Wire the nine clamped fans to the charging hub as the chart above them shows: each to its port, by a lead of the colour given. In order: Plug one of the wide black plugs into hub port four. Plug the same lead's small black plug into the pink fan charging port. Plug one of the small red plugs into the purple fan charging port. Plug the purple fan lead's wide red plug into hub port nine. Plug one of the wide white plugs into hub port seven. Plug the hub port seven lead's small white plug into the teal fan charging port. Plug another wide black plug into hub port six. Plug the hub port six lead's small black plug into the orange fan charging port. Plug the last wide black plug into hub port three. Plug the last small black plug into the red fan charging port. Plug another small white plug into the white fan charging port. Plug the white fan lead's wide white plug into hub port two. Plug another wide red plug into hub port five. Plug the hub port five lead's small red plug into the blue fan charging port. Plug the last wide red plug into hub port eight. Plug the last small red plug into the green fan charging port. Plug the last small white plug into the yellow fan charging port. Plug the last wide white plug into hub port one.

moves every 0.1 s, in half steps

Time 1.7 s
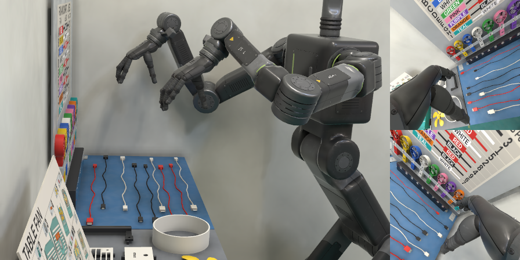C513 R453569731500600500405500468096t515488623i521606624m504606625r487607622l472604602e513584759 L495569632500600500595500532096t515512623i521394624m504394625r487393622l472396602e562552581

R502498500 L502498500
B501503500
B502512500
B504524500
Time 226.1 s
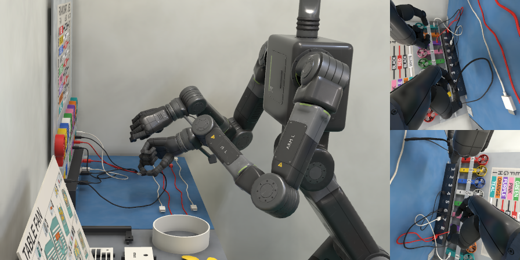C513 R457611690435565541446499416011t517528606i517566608m506544574r491540566l479539560e542614747 L468622638440564452563500422004t519466606i518439608m506455562r490457556l478458551e554612582

R501500589502524500500 L434500537502544500500
R502500560502518500500 L432498537502544500500
R502500532 L434500537502544500500
R502500512 L432500537502544500500
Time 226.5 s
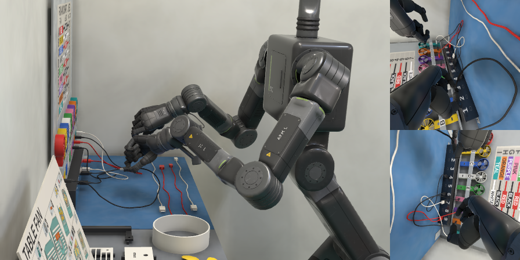C513 R458611707442564550434499425011t517528606i517566608m506544574r491540566l479539560e546613753 L453622648429565473535500406004t519466606i518439608m506455562r490457556l478458551e543604579

R501498504500502500500 L434504535500542500500
L435516527500534500500
L438534516502524500500
R500498498 L440556504502514502500
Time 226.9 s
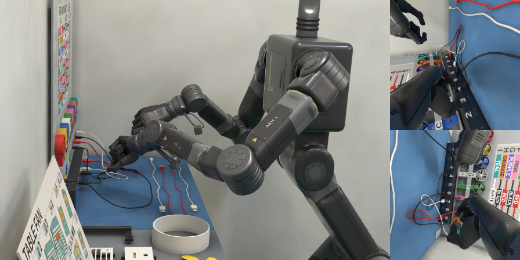C513 R458611707443565550433499425011t517528606i517566608m506544574r491540566l479539560e546613753 L441626654425565490513500401004t519466606i518439608m506455562r490457556l478458551e531595578

L443568493
L448566491
L452552490
L463530495t501478486
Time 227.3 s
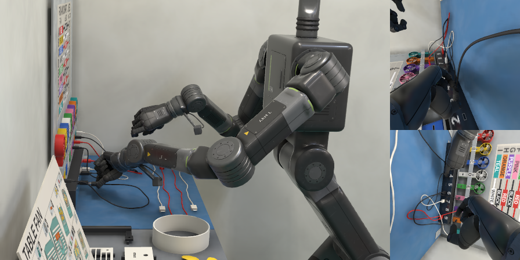C513 R457611707443565550434499425011t517528606i517566608m506544574r491540566l479539560e546613753 L430638653424564492510500401004t519466606i518439608m506455562r490457556l478458551e526592583

L475514495
hold
L497498496t501482488i504517489r500500499
Lt500486492i503513493m500499499r499499498l500499499
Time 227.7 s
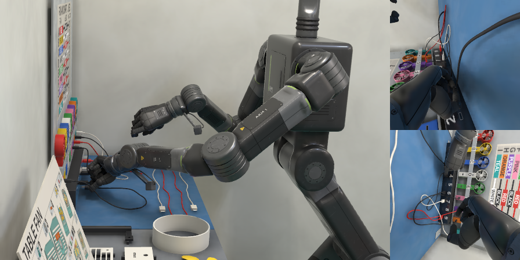C513 R457611707443565550434499425011t517528606i517566608m506544574r491540566l479539560e546613753 L426640653424564492510500401004t518466606i518439608m506455562r490457556l478458551e523590585

Lt499491494i502509495
hold
Lt501491495m500500501r500501500l500501500
hold
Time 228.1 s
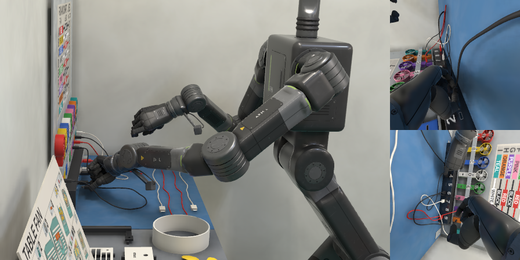C513 R457611707443565550434499425011t517528606i517566608m506544574r491540566l479539560e546613753 L426640652424564492510500401005t516466605i519439608m506454561r489456555l478457550e523590585

R502498498 L502498498
hold
hold
hold
L497498496
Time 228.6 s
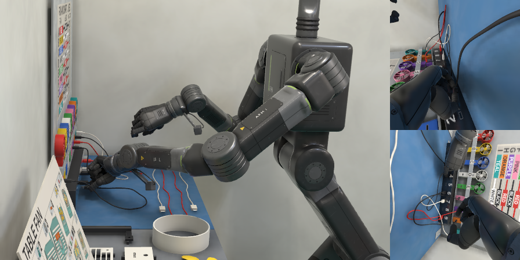C513 R457611707443565550434499425011t517528606i517566608m506544574r491540566l479539560e546613753 L426640652424564492510500401005t516466606i518439608m506454562r490457555l477458550e523590585

L493496495498502498500
L489496495
L492496497
L496500497
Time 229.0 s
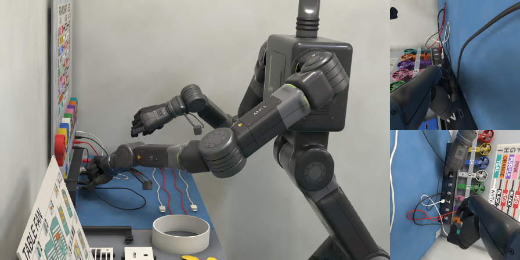C513 R457611707443565550434499425011t517528606i517566608m506544574r491540566l479539560e546613753 L424640651424565492509499400005t516466606i518439608m506454562r490457555l477458550e521588585

L497498494
L498498498
L496498503t502490495i502511494r500500501l501500501
L496498501t502487494i502513493
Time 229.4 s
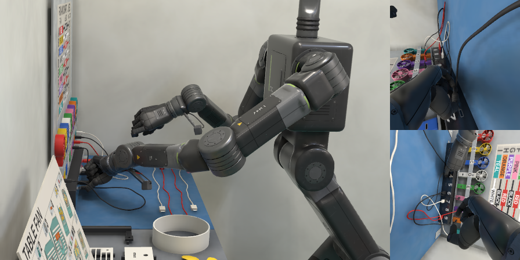C513 R458611707443565550434499425011t517528606i517566608m506544574r491540566l479539560e546613753 L424640652424565492509499400005t517466605i519439608m506454562r490457556l478458551e521587586

R502498498 L497498496t502485492i502515491
L496498497t503483491i503517490
L494498501498500500500t503481489i504519488
L494498499496502501500t503479487i504520487
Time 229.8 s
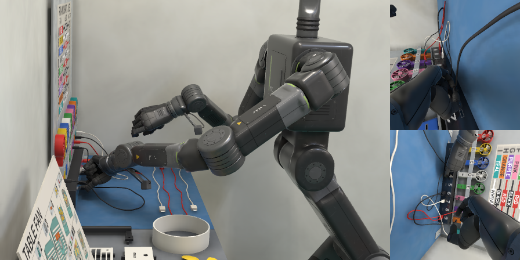C513 R458611707443564550434499425011t517528606i517566608m506544574r491540566l479539560e546613753 L424640652424565492509499400005t518467606i518439608m506454562r490457556l478458551e520587586

L493500493494506499500
R500498500 L493502491502502500500
L491504493510496501500
L492498497508490501500
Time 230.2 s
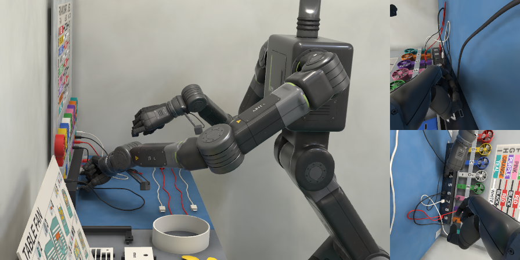C513 R458611707443564550434499425011t517528606i517566608m506544574r491540566l479539560e546613753 L423640652424565494509501400005t519466605i518439607m506454562r490457556l478458551e519586586

L490490497500490500500
L490494497496496501500
L489504493498502500500
L489504493500504502500
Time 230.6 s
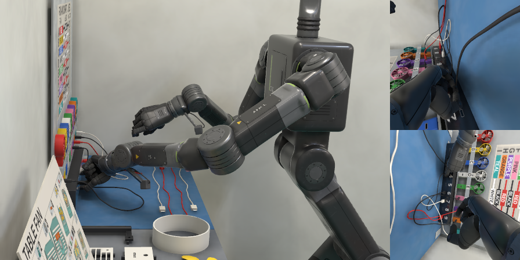C513 R458610707443564550434499425011t517528606i517566608m506544574r491540566l479539560e546613753 L423640652424565492510500401005t519466605i519439607m506454562r490457556l478458551e520587587

L489500493
L489498493
hold
hold
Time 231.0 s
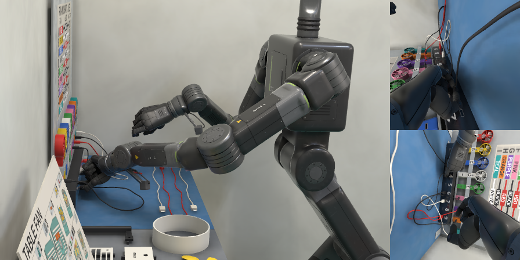C513 R458611707443564550434499425011t517528606i517566608m506544574r491540566l479539560e546613753 L423640652424565493509500400005t519466605i519439607m506454562r490457556l478458551e519586587

L493498495t500489494i502511494
L496498497t500500501i500501500
L500498498t500501500i500499500
L502498500t500502500i499498500
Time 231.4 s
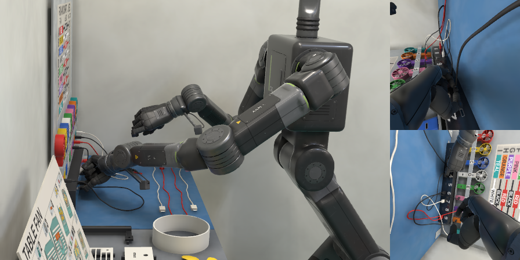C513 R458611707443565550434499425011t517528606i517566608m506544574r491540566l479539560e546613753 L422640651424565493510500400006t519467606i519438607m506454562r490457556l478458551e520586586

L508502499t500502500
L512504500
L518506502t500501500i500499500
L521504503
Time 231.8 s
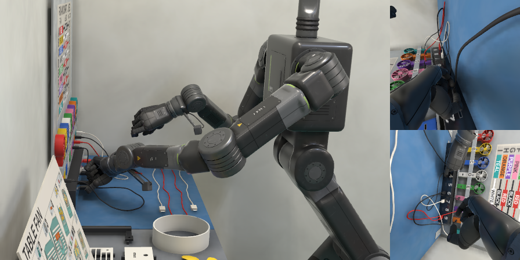C513 R457611707443565550434499425011t517528606i517566608m506544574r491540566l479539560e546613753 L424641652424565493510500400009t519469606i518437607m506454562r490457556l478458551e521588586

L521502503m500501502r500501502l500501501
L516498502t499501500m500502506r500500503
L512498500t499501501m500502507r500500504l501502505
Lm500501507r500501503l501501503
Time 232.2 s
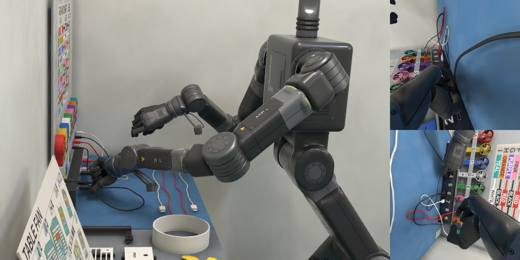C513 R458611707443565550434499425011t517528606i517566608m506544574r491540566l479539560e546613753 L427641652424565492510500400009t518470606i518436607m506457569r490457560l478460554e523590585

Lm500500505r500503504l501502504
Lt499500500m500500504r500502505l501501503
Lr500501505
Lt500495500i500504501l500499503
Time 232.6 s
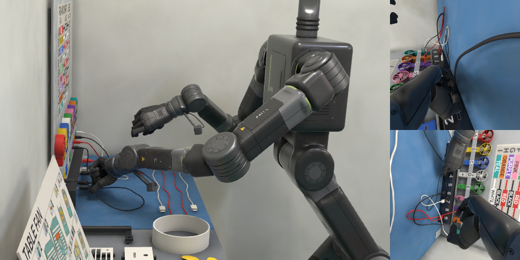C513 R458611707443565550434499425011t517528606i517566608m506544574r491540566l479539560e546613753 L427641652424565492510500400008t517470606i518436607m506457574r490460565l479461558e523590584

Lt500495500
Li500505500
Lt500498500i501505500
Li500504500
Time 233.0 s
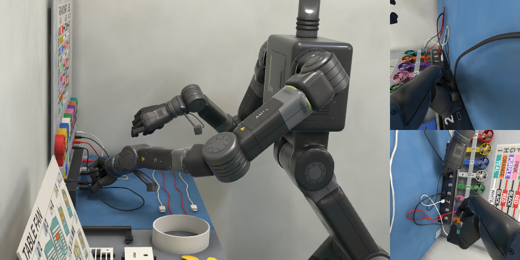C513 R458611707443565550434499425011t517528606i517566608m506544574r491540566l479539560e546613753 L427641652424565492510500400000t518465606i519443608m506457574r490460566l478461560e523590584

Lt500498500i500502500
Lt500498500
Lt500500499i500502499
Lt500497498i501506497m500500498r500500498l501500498
Lt500501500i500501500m500500501r501500500l501500500
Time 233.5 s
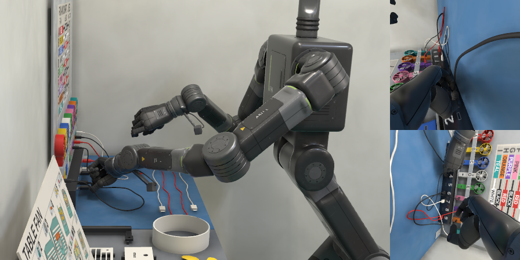C513 R458611707443565550434499425011t517528606i517566608m506544574r491540566l479539560e546613753 L427641652424565492510500400000t518463605i519447607m506457573r490460565l479461559e523590584

L500498500t500498499i500502499m500499500r500500499l500500499
L496496499t500499501i500497501m500499501r500500501l500500501
L492496497i500497501m500500501
L487494496
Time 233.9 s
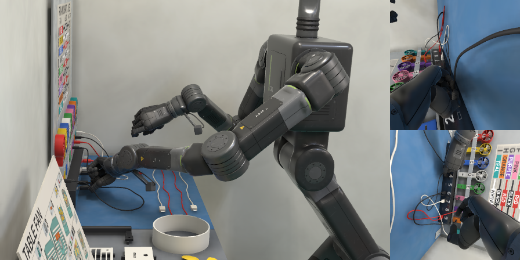C513 R458611707443565550434499425011t517528606i517566608m506544574r491540566l479539560e546613753 L427641652424565492510500400000t518462606i519444608m507456574r490460566l479461559e523590585

L487494494i499498501
L483494492
L481494490t498501501i499500500
L479492493t499499500i500503499m500500499r500500499l500500499
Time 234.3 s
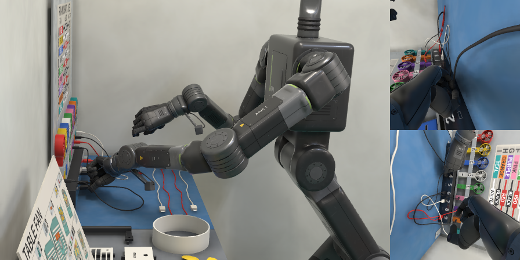C513 R458610707442564550434499425011t517528606i517566608m506544574r491540566l479539560e546613753 L426640652424565493509500400000t519461605i519443607m507457575r490460566l479461560e522588585

L477494493t499496499i501505498m500500497r500500497l500500497
L479500495t499493497i501508497
Lt499492497i501509497m500500497r500500497l501499497
L485498492m500500497r500500497
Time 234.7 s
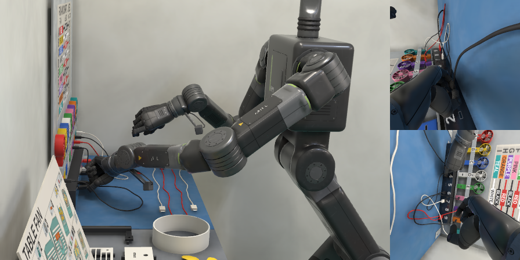C513 R458610707443564550434499425011t517528606i517566608m506544574r491540566l479539560e546613753 L425640652424565493509500400000t520460604i519445606m507457571r490460563l479460556e521588586

Lm500500497r500500497l501499498
Lt499494497i502507497m500500497r500500497l500500498
Lt498495498i501506498m500500497r500500497l500500498
Lm500500497l500500498
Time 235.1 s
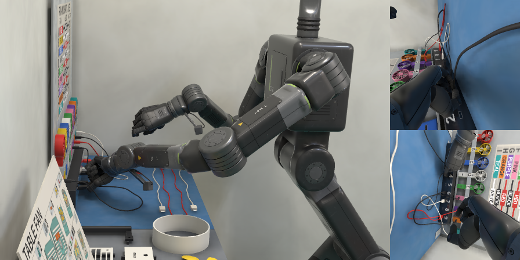C513 R458611707443564550434499425011t517528606i517566608m506544574r491540566l479539560e546613753 L425640652424565493509500400000t520460604i519445606m507456567r490460559l479460553e521588586

Lt498496499i500505498m500500497r500499498l500499498
L489496491
R498500498502500500500 L491498493t498500500i500501499m500500501r500500501l500500501
L495498493t498508503i499494501m500500506r500501504
L499498494t497511501i498489502m499499508l500501504
